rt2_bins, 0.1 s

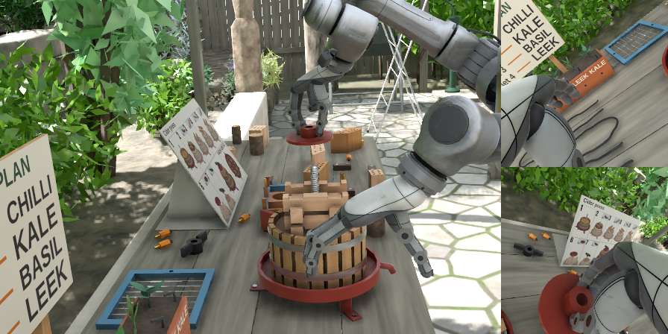R 550 -96 292, -1 -1 -100, 58 -82 1, 27, tips 15 30 134, 26 74 135, 7 71 135, -11 47 60. L 587 389 203, 3 -1 -100, -96 27 -3, 104, tips 7 27 126, 25 -129 125, 7 -129 125, -12 -129 121. Base. Camera 833 1143 602, -11 -95 -29, -99 14 -7

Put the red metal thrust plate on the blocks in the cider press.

0 132 150 132 127 128 134 226 128 128 128 128 128 128 128 128 128 128 128 128 128 128 128 128 128 128 0 128 128 128 128 128 128 128 128 128 128 128 128 128 128 128
